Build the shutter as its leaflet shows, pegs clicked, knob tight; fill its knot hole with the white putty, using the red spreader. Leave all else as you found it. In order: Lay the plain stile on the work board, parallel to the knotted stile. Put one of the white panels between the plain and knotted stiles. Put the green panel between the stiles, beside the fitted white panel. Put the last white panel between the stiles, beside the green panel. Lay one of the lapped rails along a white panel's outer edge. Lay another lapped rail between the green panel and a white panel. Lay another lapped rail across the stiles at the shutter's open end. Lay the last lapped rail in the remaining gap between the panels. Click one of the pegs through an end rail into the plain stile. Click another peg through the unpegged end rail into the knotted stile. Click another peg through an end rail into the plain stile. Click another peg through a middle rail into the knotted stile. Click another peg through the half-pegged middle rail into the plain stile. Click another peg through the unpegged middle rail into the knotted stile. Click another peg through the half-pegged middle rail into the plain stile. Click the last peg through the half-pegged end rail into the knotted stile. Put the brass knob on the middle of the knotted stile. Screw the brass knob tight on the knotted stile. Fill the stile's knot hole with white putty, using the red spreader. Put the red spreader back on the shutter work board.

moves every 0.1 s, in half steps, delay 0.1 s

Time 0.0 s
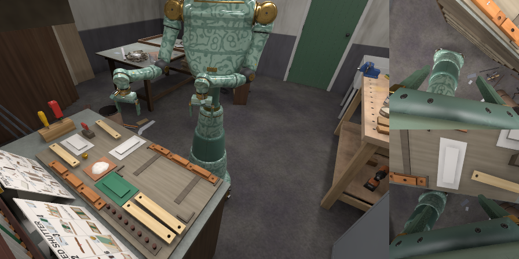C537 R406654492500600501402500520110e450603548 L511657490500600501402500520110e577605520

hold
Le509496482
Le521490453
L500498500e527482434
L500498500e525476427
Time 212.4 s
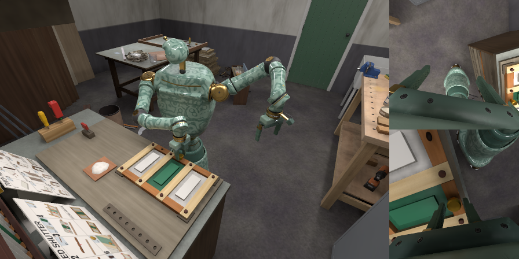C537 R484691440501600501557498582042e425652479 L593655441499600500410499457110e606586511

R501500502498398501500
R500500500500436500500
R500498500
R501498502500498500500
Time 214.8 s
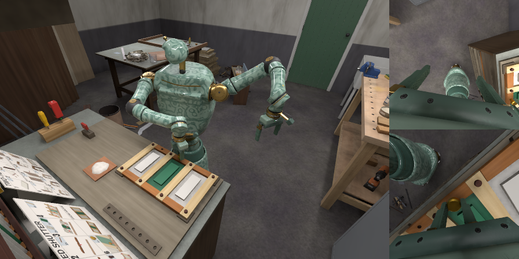C537 R484691440501600500539500408031e421635476 L593655441499600500410499457110e606586511

R503500501502610499500
R502500499502608499500
R502500499502608499500
R502500499500608500500
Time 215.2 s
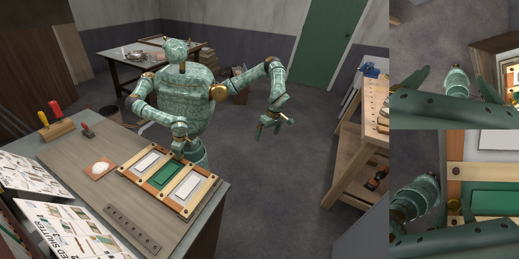C537 R484691440501600501449501414031e422626476 L593655441499600500410499457110e606586511

R502500499500610500500
R501498497500610500500
R501498497500608500500
R501498497500608500500
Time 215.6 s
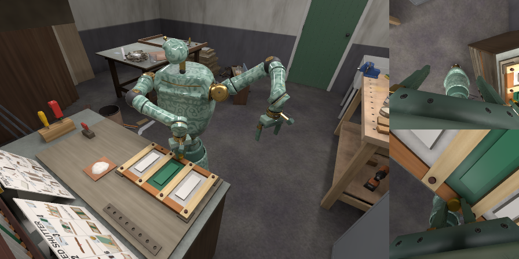C537 R484691441501600501404501471031e423620477 L593655441499600500410499457110e606586511

R499498498500608500500
R499498498500610500500
R499498498500600500500e505488503
R499498496498562501500
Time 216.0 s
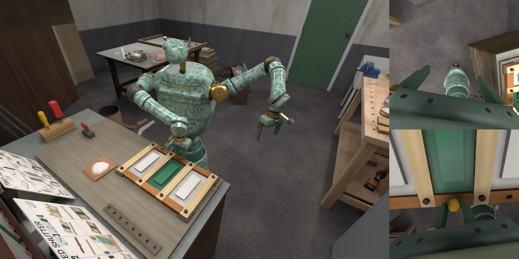C537 R484691440501600501418500558031e426613478 L594655441499600500410499457110e606586511

hold
R497498499500504500500
hold
hold
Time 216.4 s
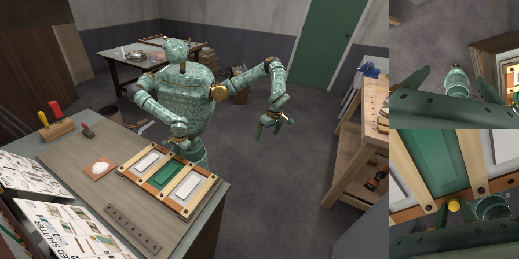C537 R484691440501600501425500566031e426613478 L594655441499600500410499457110e606586511

R497498499498498501511
hold
hold
R500500500
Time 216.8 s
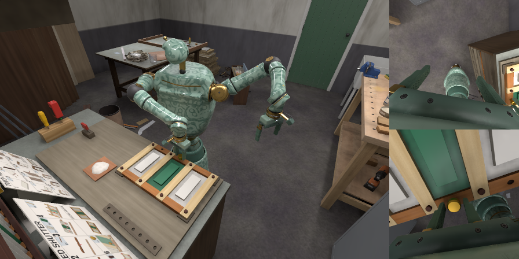C537 R484691440501600501424500565042e426613478 L593655441499600500410499457110e606586511

R500500500500492500500
R501500502500454500500
R500498500500412500500
R501500502500394500500
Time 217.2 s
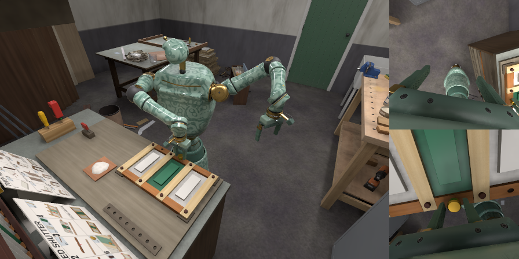C537 R484691440501600501411501545042e425615478 L593655441499600500410499457110e606586511

R501500502500392500500
R500500500500392500500
R500500500500392500500
R501500502500392500500
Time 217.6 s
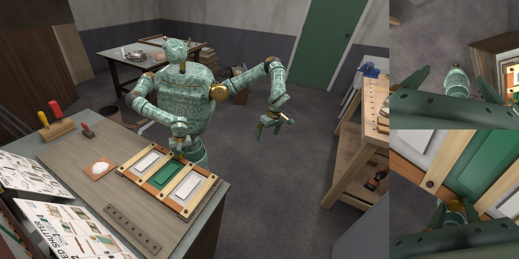C537 R484691440501600501411501454042e422625476 L593655441499600500410499457110e606587511

R501500502497392499500
R500500500497390499500
R498498501500392500500
R501498502500390500500
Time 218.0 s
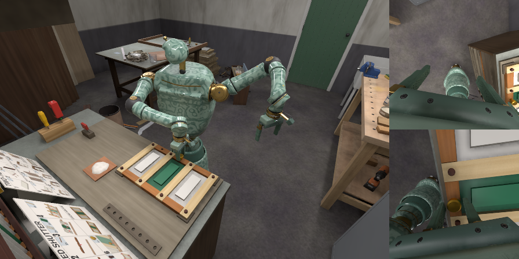C537 R484691440501600501464501407042e421631476 L593655441499600500410499457110e606587511

R501500502498392501500
R501500502498392501500
R500500500500394500500
R500500500500392500500
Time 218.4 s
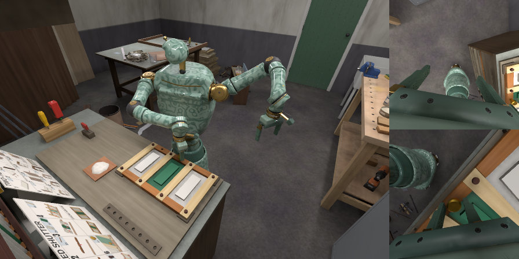C537 R484691440501600501544500410042e421637477 L593655441499600500410499457110e606586511

R500500500498390501500
R501500502498390501500
R501500502500392500500
R501498502500392500500
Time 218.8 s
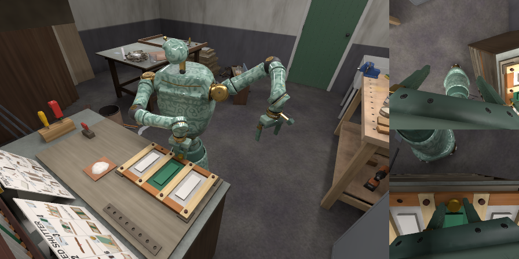C537 R484691440501600501599499483042e423645478 L593655441499600500410499457110e606586511

R501498502499392498500
R501500502499392498500
R500500500498392501500
R500500500498394501500
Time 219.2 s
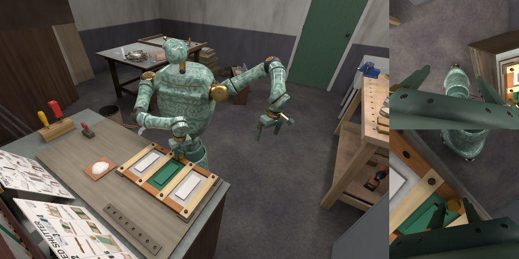C537 R484691440501600501585498553042e424650479 L593655441499600500410499457110e606586511

R500500500500392500500
R501500502500390500500e508514504
R501498502500400500500
R498498501500438500500
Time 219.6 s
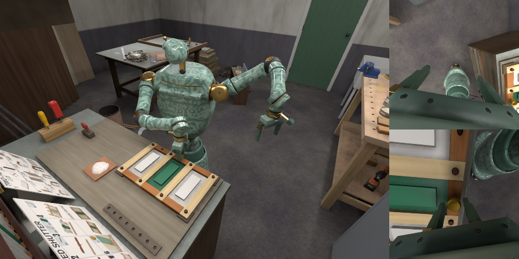C537 R484691440501600501511499599042e427655480 L593655441499600500410499457110e606587511

hold
hold
R501500502500500500480
hold
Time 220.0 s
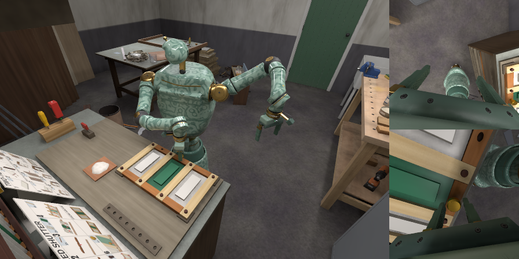C537 R484691440501600501501499600042e427655480 L593655441499600500410499457110e606587511

hold
hold
R500498500500508500500
R500500500500546500500
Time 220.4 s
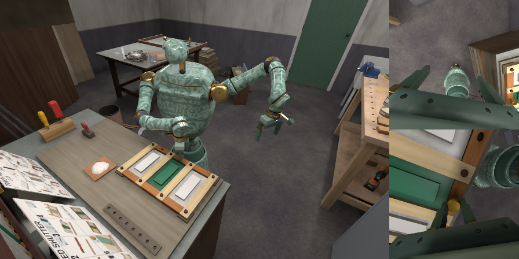C537 R484691440501600501503499600030e427655480 L593655441499600500410499457110e606587511

R500500500500588500500
R500500500500606500500
R500500500500608500500
R501500502500608500500
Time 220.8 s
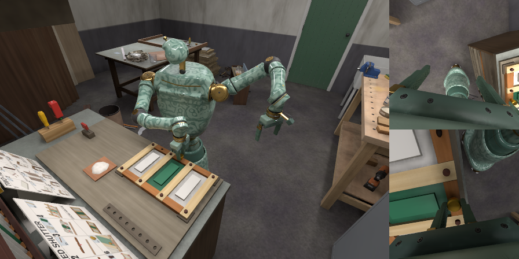C537 R484691440501600501570499572030e424649478 L593655441499600500410499457110e606587511

R501500502501608502500
R501500502503610501500e494476496
R501500502500608500500
R501500502500608500500
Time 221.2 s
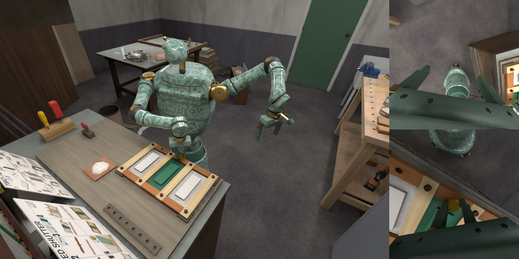C537 R484691440501600500600499497030e422643477 L593655441499600500410499457110e606587511

R501500502502608499500
R501500502502610499500
R501500502500608500500
R501500502500608500500
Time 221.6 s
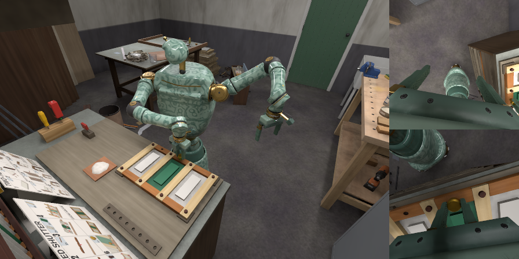C537 R484691440501600500565499424030e421637476 L593655441499600500410499457110e606587511

R501500502502608499500
R503500501502610499500
R502500499503608501500
R502500499503608501500
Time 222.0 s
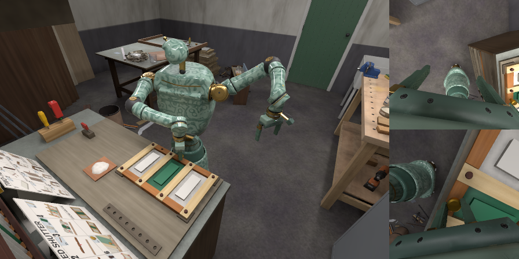C537 R484691440501600501487501401030e421629476 L593655441499600500410499457110e606587511

R500500500500608500500
R500500500500610500500
R500500500500608500500
R500498500500608500500
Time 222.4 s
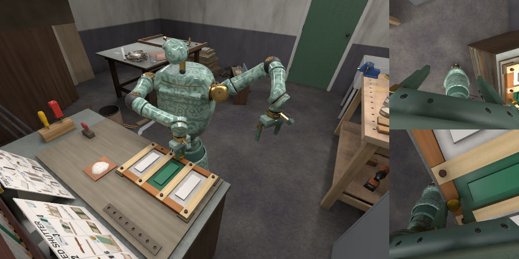C537 R484691440501600501425501434030e422624476 L593655441499600500410499457110e606587511

R499498498500610500500
R499498498500610500500
R499498498500608500500
R499498498500608500500e512476505
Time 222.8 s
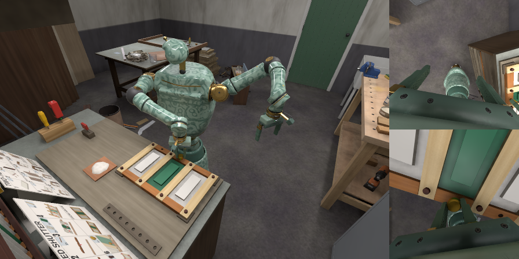C537 R484691440501600501401501512030e424617477 L593655441499600500410499457110e606587511

R499498498500602500500
R499498498500562500500e505490503
hold
hold
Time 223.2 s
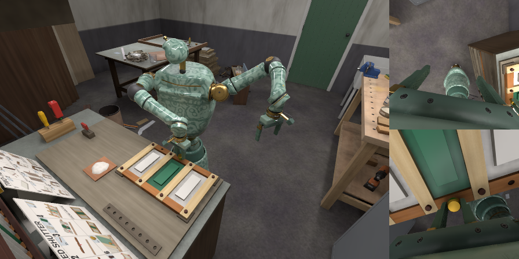C537 R484692440501600501424500565030e427613478 L593655441499600500410499457110e606586511

R497498499500500500500
hold
R497498499500498500511
hold
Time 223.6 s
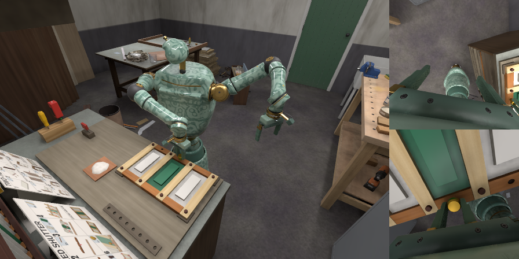C537 R484691440501600501424500566030e426613478 L594655441499600500410499457110e606586511

hold
hold
R501500502498492501500
R501500502498454501500
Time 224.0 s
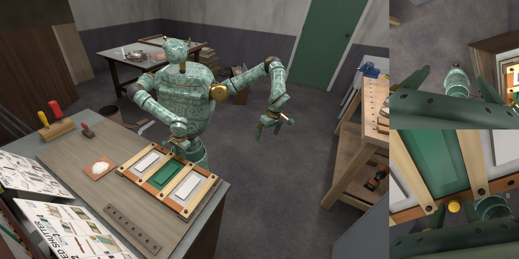C537 R484691440501600501423500563041e426613478 L593655441499600500410499457110e606586511

R500500500500412500500
R500500500500394500500
R500500500500392500500
R501498502500392500500
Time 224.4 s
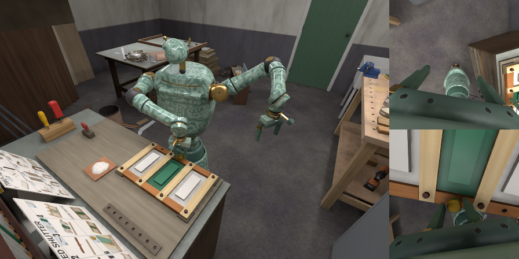C537 R484692440501600501400501494041e423620477 L593655441499600500410499457110e606586511

R501498502500392500500
R500500500498390501500
R500500500498392501500
R501500502500392500500
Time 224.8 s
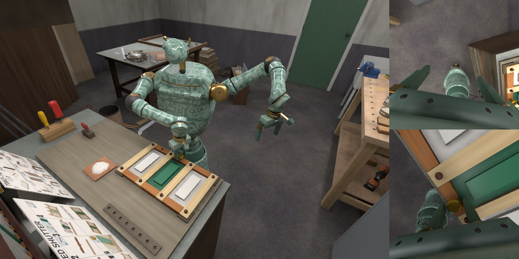C537 R484691440501600500429501429041e422626476 L593655441499600500410499457110e606586511

R501500502500392500500
R498500501500394500500
R498500501500392500500
R501500502500392500500
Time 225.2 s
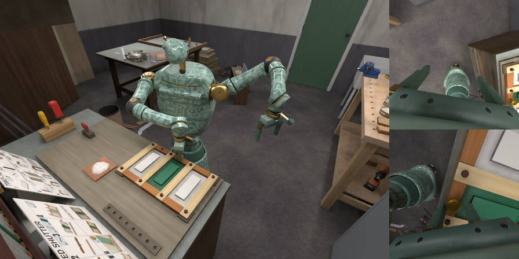C537 R484691440501600501514501401041e421635476 L593655441499600500410499457110e606586511

R501500502498390501500
R501500502497390499500
R500500500500394500500
R500500500500392500500
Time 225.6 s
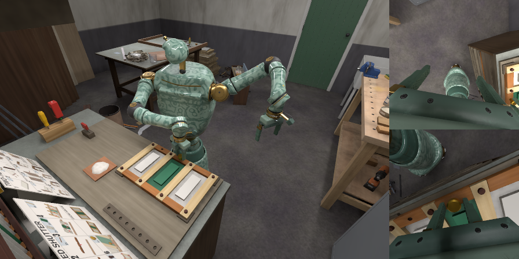C537 R484691440501600501583500444041e422642477 L593655441499600500410499457110e606586511

R501498502500392500500
R501498502498390501500
R500500500497390499500
R501500502499392498500
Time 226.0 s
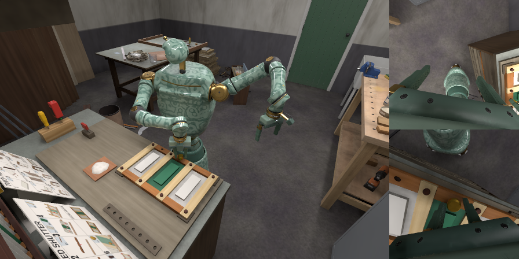C537 R484691440501600501599499513041e423646478 L593655441499600500410499457110e606586511

R501500502500392500500
R500500500500392500500
R500500500500392500500
R501498502498390501500e508516504
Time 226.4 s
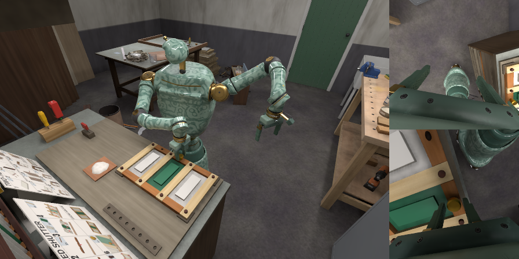C537 R484692440501600501557498582041e425652479 L593655441499600500410499457110e606586511

R501498502498400501500
R500500500500438500500
hold
hold
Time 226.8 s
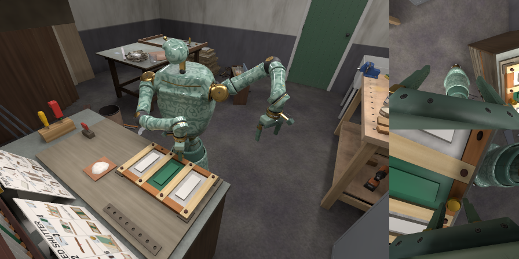C537 R484691440501600501501499600041e427655480 L593655441499600500410499457110e606587511

R499500503500500500480
hold
hold
hold
R500498500500508500500
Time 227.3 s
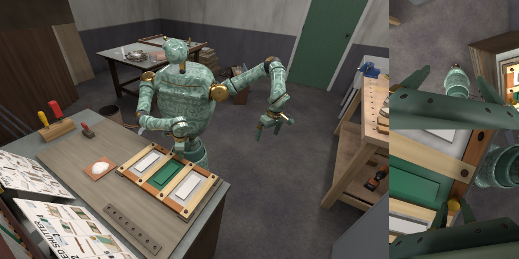C537 R484692440501600501501499600030e427655480 L593655441499600500410499457110e606586511

R500498500500548500500
R500500500500588500500
R500500500500604500500
R499500503500608500500
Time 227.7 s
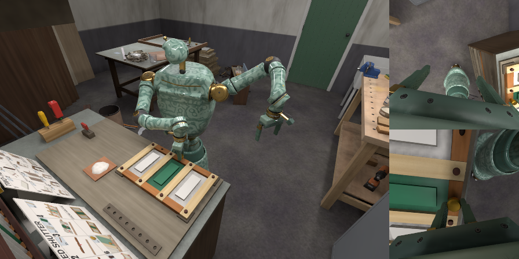C537 R484692440501600501535499594030e425653479 L593655441499600500410499457110e606586511

R499500503500610500500
R499500503502608499500
R501500502502608499500
R501500502502608499500
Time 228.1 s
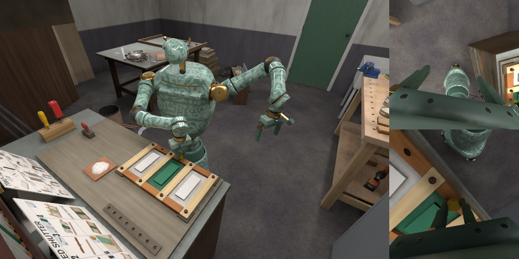C537 R484692440501600500593499537030e422646478 L593655441499600500410499457110e606587511

R501500502502610499500
R501500502502610499500
R501500502502608499500
R501500502500610500500
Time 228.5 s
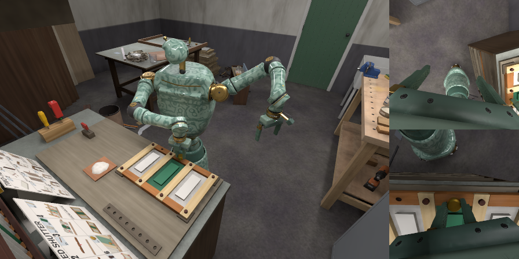C537 R484692440501600500590499457030e421639477 L593655441499600500410499457110e606587511

R501500502500608500500
R501500502502610499500
R503500501502610499500
R503500501502608499500
